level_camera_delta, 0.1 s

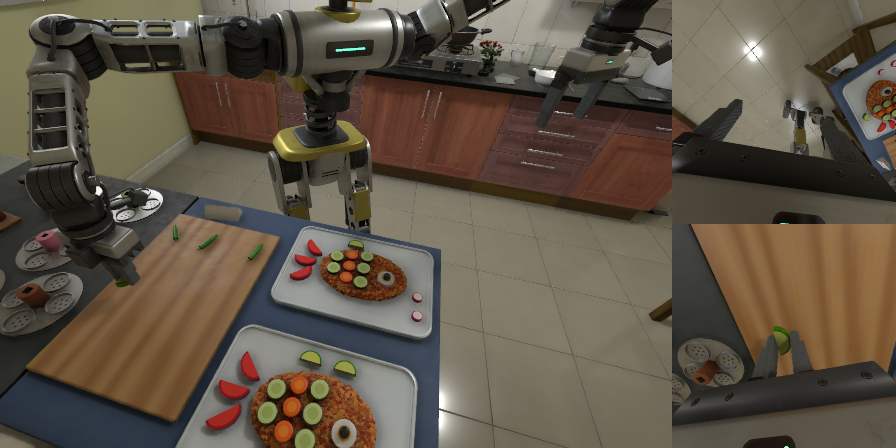R -377 478 347, 0 100 0, 96 0 -26, 18. L 470 235 592, 0 100 0, -91 0 -43, 110. Base. Camera 1357, 3 68 73, 100 -5 0

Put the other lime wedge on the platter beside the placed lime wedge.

R548495513500484500499 B500500500
